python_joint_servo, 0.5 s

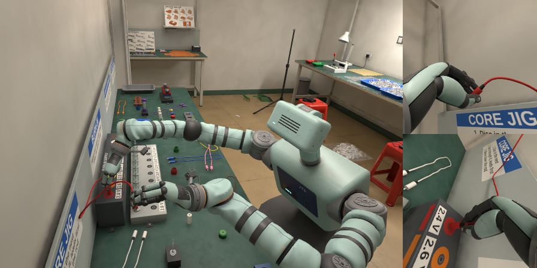R joints 106 64 -59 58 119 -72 -24, 775 -282 155, 31 -13 -94, 58 81 8, 0, tips 13 36 104, 19 46 105, 5 41 105. L joints 112 50 -63 94 18 -81 135, 757 61 345, 92 -27 -29, -38 -39 -84, 7, tips 12 -29 105, 20 -48 105, 4 -48 105. Torso joints 69. Base. Camera 863 527 747, -43 -78 -45, -89 46 5
right.servo_j([1.845, 1.114, -1.025, 1.010, 2.078, -1.264, -0.413])
right.gripper.move(0.000)
right.move_thumb(0.013, 0.036, 0.104)
right.move_index(0.019, 0.046, 0.105)
right.move_middle(0.005, 0.041, 0.105)
left.servo_j([1.952, 0.873, -1.103, 1.637, 0.319, -1.418, 2.360])
left.gripper.move(0.007)
left.move_thumb(0.012, -0.029, 0.105)
left.move_index(0.020, -0.048, 0.105)
left.move_middle(0.004, -0.048, 0.105)
torso.move(0.069)
base.move(0.000, 0.000, 0.000)

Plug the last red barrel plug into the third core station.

right.servo_j([1.820, 1.125, -1.023, 1.033, 2.070, -1.244, -0.416])
right.move_thumb(0.013, 0.039, 0.103)
right.move_index(0.019, 0.044, 0.104)
right.move_middle(0.005, 0.038, 0.103)
left.servo_j([1.955, 0.869, -1.104, 1.631, 0.319, -1.415, 2.358])
left.gripper.move(0.000)
left.move_thumb(0.014, -0.046, 0.099)
left.move_index(0.018, -0.039, 0.101)
left.move_middle(0.004, -0.040, 0.102)
